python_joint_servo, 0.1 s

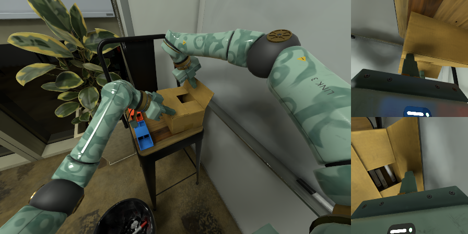R joints 125 21 -114 59 -136 123 -15, 680 -295 931, 4 -50 -87, 7 -86 50, 0. L joints 70 -4 -39 83 91 -95 -1, 573 -144 892, 7 -79 -61, 100 8 1, 0. Torso joints 169. Base. Head -20 43. Camera 225 -29 1205, 69 -26 -68, -35 -94 0
right.servo_j([2.181, 0.363, -1.981, 1.025, -2.375, 2.149, -0.259])
right.gripper.move(0.000)
left.servo_j([1.222, -0.064, -0.687, 1.456, 1.587, -1.652, -0.012])
left.gripper.move(0.000)
torso.move(0.169)
base.move(0.000, 0.000, 0.000)
head.move(-0.358, 0.750)

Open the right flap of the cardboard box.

right.servo_j([2.154, 0.405, -1.979, 1.037, -2.383, 2.105, -0.249])
left.servo_j([1.222, -0.065, -0.688, 1.453, 1.586, -1.653, -0.012])
